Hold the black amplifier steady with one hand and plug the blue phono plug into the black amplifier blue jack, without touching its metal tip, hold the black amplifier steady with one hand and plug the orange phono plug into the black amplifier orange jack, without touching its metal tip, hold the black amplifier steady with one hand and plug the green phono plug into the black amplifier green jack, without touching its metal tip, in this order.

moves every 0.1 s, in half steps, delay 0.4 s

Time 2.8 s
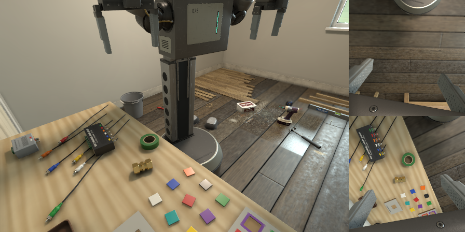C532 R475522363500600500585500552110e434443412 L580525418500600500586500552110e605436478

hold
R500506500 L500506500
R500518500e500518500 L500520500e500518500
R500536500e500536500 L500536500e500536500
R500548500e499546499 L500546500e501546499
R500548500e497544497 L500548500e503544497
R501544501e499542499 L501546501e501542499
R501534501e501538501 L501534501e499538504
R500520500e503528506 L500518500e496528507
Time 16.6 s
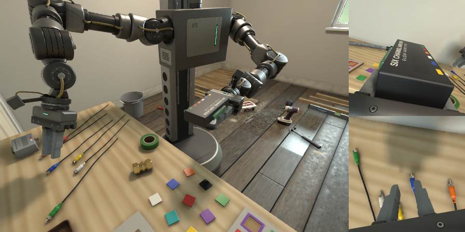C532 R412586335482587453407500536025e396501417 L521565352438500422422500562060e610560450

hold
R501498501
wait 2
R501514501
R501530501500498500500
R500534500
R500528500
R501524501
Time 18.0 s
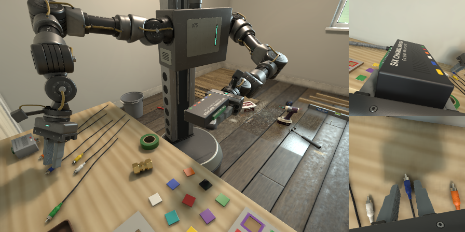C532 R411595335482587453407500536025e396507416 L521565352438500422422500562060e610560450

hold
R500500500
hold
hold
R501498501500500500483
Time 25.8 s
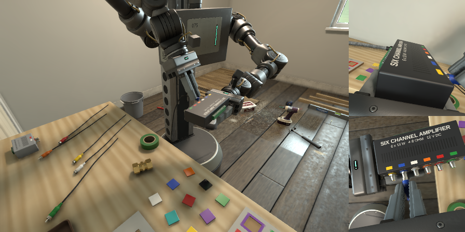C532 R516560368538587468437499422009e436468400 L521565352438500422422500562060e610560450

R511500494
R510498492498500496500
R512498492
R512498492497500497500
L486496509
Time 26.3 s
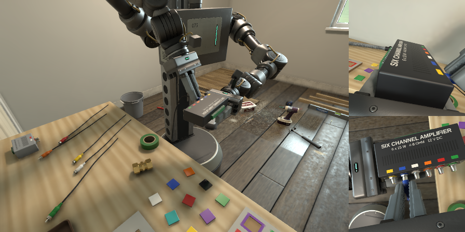C532 R516560368539586468438499422009e436469400 L521565353437500422422500563060e610560450

R507498495499500499500 L489496506499500499500
R504498496 L494496503
R501498499499500499500 L500498500500500500500
R500500500500500500500 L503498497
R499500501 L506500497501498499500
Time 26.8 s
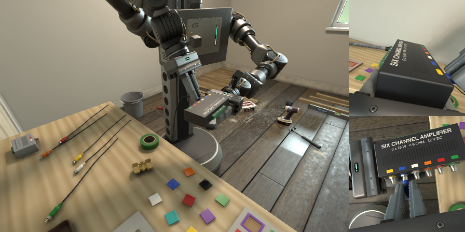C532 R516560368539587468437499422009e437468400 L521565353437500422422500563060e610560450

hold
L506498497
hold
hold
L501498499
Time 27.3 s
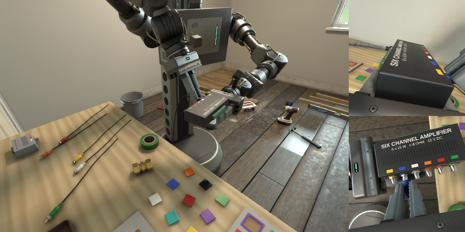C532 R517560368539587468437499422009e437468400 L521565352438501422422500562060e611560450

R499500504500500500511 L500498500499500501500
hold
L500498500
R500498500
R500494500
R496474502
R487456502500504500500
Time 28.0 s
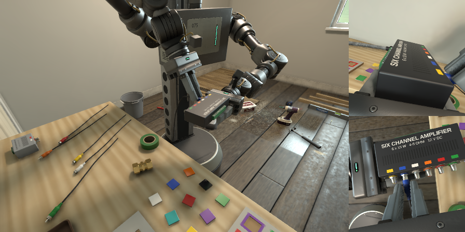C532 R517560368539586468437499422020e436468400 L521565352437500422422500563060e610560450

R456462498500518500500
R420480490500536500503
R393498481500548500500
R377510478500556500500
R371512478500560500500
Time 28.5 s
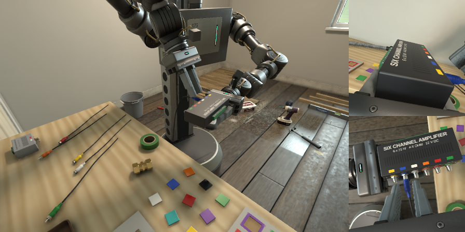C532 R512553368537587466433499426020e432466405 L521565352437500422422500563060e610560450

R369512478501562501500
R369514478500560503500
R367518480499556501500
R367524480499552501500
R372530481500546503500
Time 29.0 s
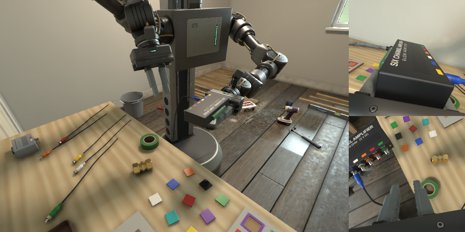C532 R480554362517587453405501468023e415471414 L521565352437500422422500563060e610560450

R373538482500540503500
R377542484499536501500
R380548483499530501500
R382554485500524503500e469528534
R383558486500520503500e478516531
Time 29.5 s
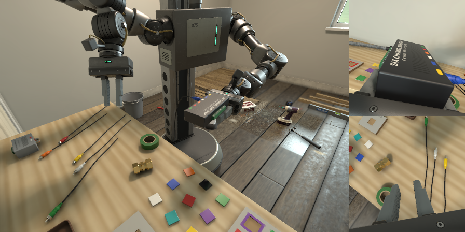C532 R449561357496587450400500509023e400484422 L521565352437500422422500563060e610560450

R385558485500518503500
R392556486499516501500
R400552488499514501500
R422538491499512501500
R446526494499508501500 L501498501
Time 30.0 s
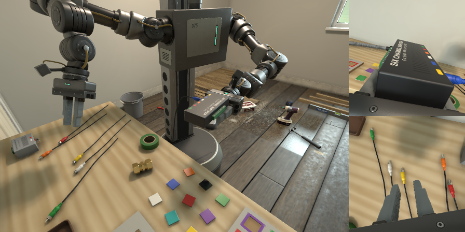C532 R415576352484587453406500533023e392492430 L521564352438500422422500562060e610560450

R472512499
R492502500
hold
hold
hold
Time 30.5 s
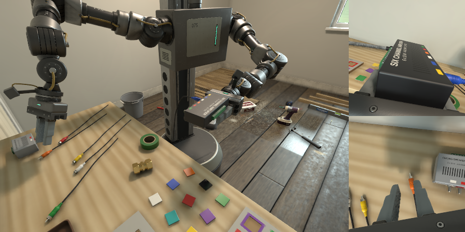C532 R397586350479587455409500541023e391495431 L521565352438500422422500562060e610560450

hold
hold
L501496501
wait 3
R500514500
R500530500
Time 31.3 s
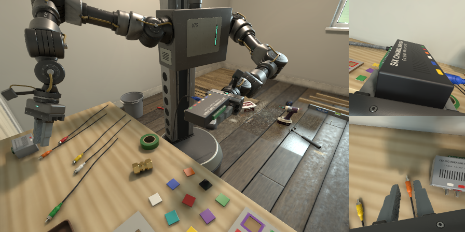C532 R397586350479586454409500541023e391495431 L521564352438500422422500562060e611560450

R500534500
R500528500
R501524501
R501520501
hold
R500504500
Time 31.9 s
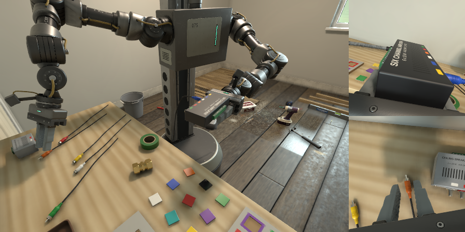C532 R397593349479587454409500541023e391498429 L521564352438500422422500562060e611560450

hold
R501498501500500500493
hold
hold
hold
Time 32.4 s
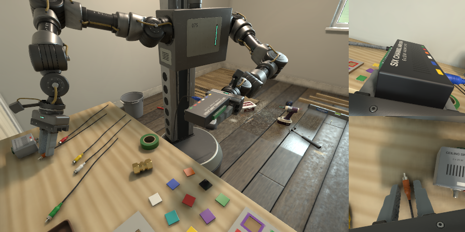C532 R397596349479586454409500541023e391500428 L521564352438500422422500562060e611560450

R500498500500500500483
hold
hold
hold
hold
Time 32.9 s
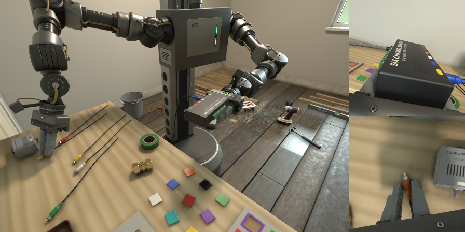C532 R397595349479587454409500541011e391500428 L521564352438500422422500562060e611560450

hold
R506480503500498500500
R519458503500494500500
R544444508500488500500
R574440510500480500500
R593434511500474500500
R604430513500472500500
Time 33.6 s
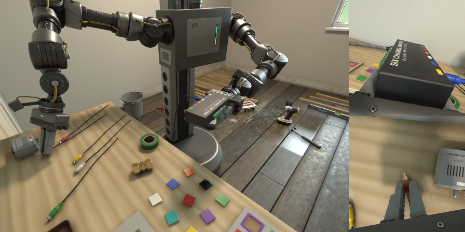C532 R398591350480587454408500539009e391497430 L521565352438500422422500562060e611560450

R607428516500470500500
R610430516501468499500
R614436514501466499500
R618442515500462500500
R623450516500458500500
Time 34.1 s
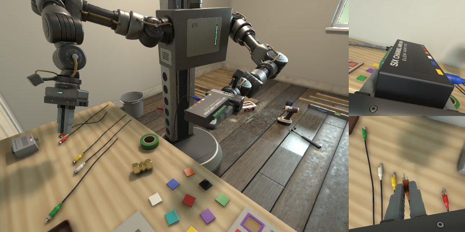C532 R423573353491586450401500517009e392491431 L521564352438500422422500562060e610560450

R627458518501454499500
R630468517501452499500
R631474519501450499500
R634480521501446499500
R636482523501444499500
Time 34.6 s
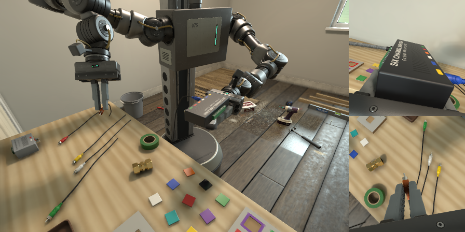C532 R458558357511586451403499477009e398486424 L521564352438500422422500562060e610560450

R631484522500446497500
R624488521500448497500
R601502513500458497500
R572516503500472497500
R544528496
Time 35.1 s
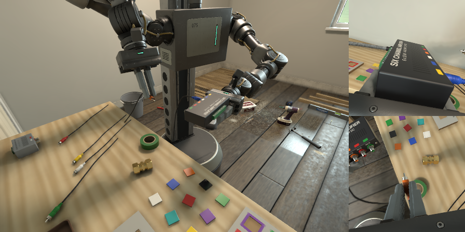C532 R493553363532587462425499434009e414475412 L521564352438500422422500562060e611560450

R524534492501496499500
R510522492
hold
R500500503
hold
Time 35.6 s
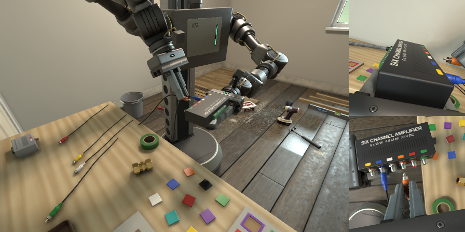C532 R507559363539587469437500422009e426472403 L521564352438500422422500562060e611560450

hold
hold
R500498500
R500498497
R503498497
R506498497
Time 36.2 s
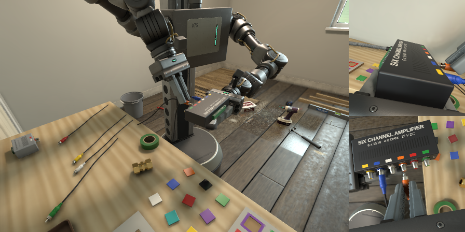C532 R507559363539587469437500422009e426473402 L521564352438500422422500562060e611560450

R507498495 L499498501
R507500495
R507500495 L497498503
R508498494499500499500 L496498504500502500500
R508498497 L495496506
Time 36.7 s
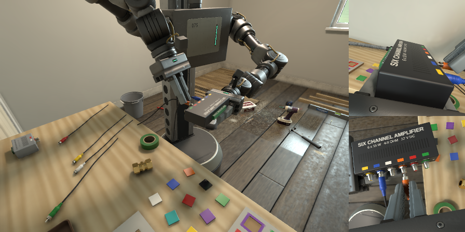C532 R508559361539587469437500422009e428473402 L521564352438500422422500562060e610560450

R508498497 L492496506
L492498506
L492498506497504500500
hold
hold
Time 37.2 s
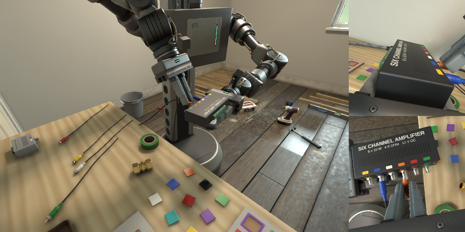C532 R509559361538587469437500422009e429472401 L521564352438501421421500562060e611560450

R506498497 L489496509
R507498495497500497500 L485496511500506500500
R508498494 L484496512
R511500494 L479496514497508500500
L478496515
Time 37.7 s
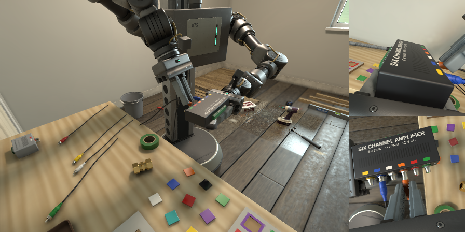C532 R509559361538587469437500422009e429472401 L521564352438500421421500562060e610560450

R512498492497500494500 L477494517
L479494514497508500500
R512498492
hold
R514498491 L481494512
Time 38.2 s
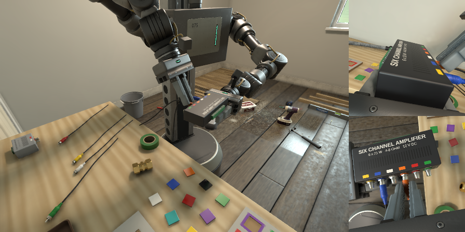C532 R510559360539587469437500422009e430472401 L521565353438500422422500562060e610560450

R514498491
L481494512
R511496494497500497500 L485494511499506499500
R507496495 L492496506499504499500
R506498497499500499500 L497496503499502499500
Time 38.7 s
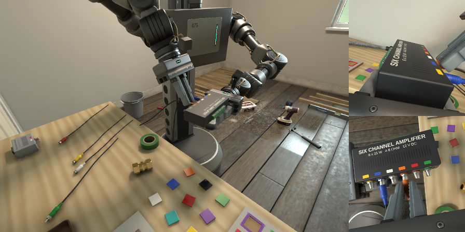C532 R510559360539587469437500422009e430472400 L521565353438500422422499562060e610560450

R501498499 L500498500499500499500
R500498500500500500500 L504498498
L504500498500500500500
hold
L504500498
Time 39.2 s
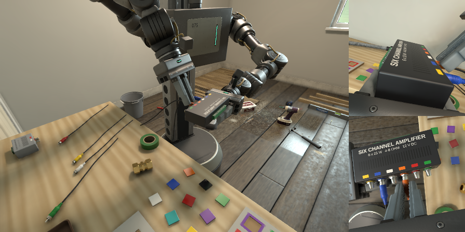C532 R510559360539587468437500422009e430472400 L521564352438500422422500562060e610560450

R497498503
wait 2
R499498501 L501500501
R500500503500500500511 L500500503
L499498501500500500500
R500498500 L499498501
